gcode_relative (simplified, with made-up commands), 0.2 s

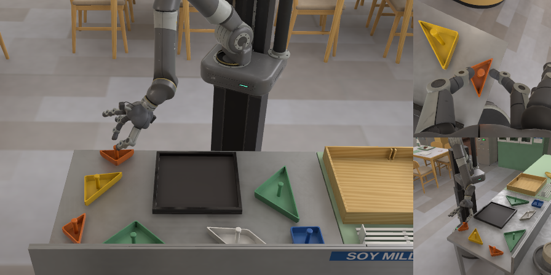R 508 -264 91, 42 -49 -76, -69 -72 8, 32, tips 0 -29 176, 30 125 156, 0 26 178, -30 125 156. Base. Camera 1762 596 1301, -73 -29 -62, -40 92 3

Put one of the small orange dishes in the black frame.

G91 G1 X1.8 Y-2.2 Z-17.3 A0.0 B0.0 C0.0 S23.6
M100 (thumb) 0.0 1.5 0.0
M100 (middle) 0.0 -3.1 0.0
